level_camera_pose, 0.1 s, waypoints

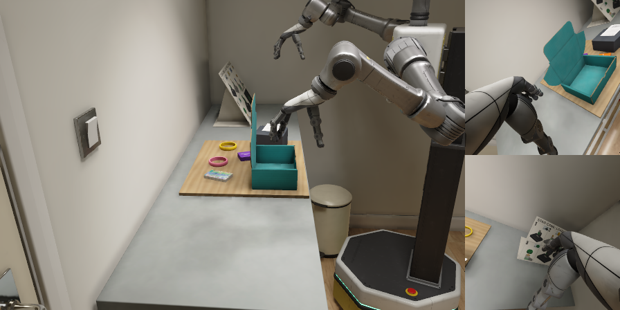R 245 259 1781, 0 100 0, -88 0 48, 104, tips 9 -10 133, 25 112 135, 7 113 135, -11 113 131. L 166 360 984, 0 100 0, 88 0 -48, 104, tips 9 10 133, 25 -112 135, 7 -113 135, -11 -113 131. Base. Camera 1449, -1 38 93, 100 3 0
R561565695500600500412500548104t500500500i500500500m500500500r500500500 L542590496500600500588500452104t500500500i500500500m500500500r500500500 B500500500

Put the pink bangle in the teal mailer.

B491536511
